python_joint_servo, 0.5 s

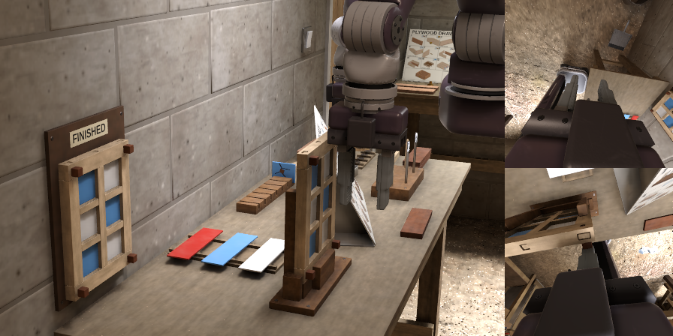R joints -38 47 -10 123 4 21 34, 331 36 312, -4 0 -100, 0 -100 0, 0. L joints 78 36 18 76 0 50 12, 153 651 386, 0 -1 -100, 100 -1 0, 40. Torso joints 942. Base. Camera -70 1645 710, 35 -90 -27, -93 -36 1
right.servo_j([-0.656, 0.829, -0.167, 2.143, 0.073, 0.375, 0.592])
right.gripper.move(0.000)
left.servo_j([1.353, 0.631, 0.316, 1.326, -0.005, 0.876, 0.216])
left.gripper.move(0.040)
torso.move(0.942)
base.move(0.000, 0.000, 0.000)

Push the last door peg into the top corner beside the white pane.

right.servo_j([-0.690, 0.627, -0.173, 2.290, 0.012, 0.394, 0.675])
right.gripper.move(0.033)
left.servo_j([1.363, 0.626, 0.318, 1.331, -0.001, 0.874, 0.203])
base.move(0.001, 0.000, -0.001)
